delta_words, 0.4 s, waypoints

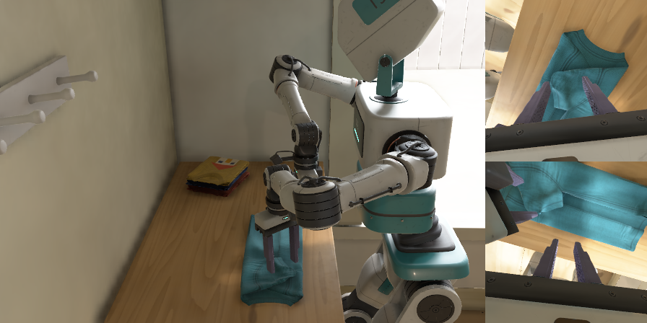R 148 767 1309, 0 100 -4, -5 4 100, 33. L 75 828 1194, 4 100 2, -85 4 -52, 66. Base. Camera 887, -2 40 92, 100 4 0

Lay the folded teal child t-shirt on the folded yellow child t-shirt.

R right 0 L left 28 up 44 away 45 tipnear 1 ccw 21 tipleft 1 B500500500
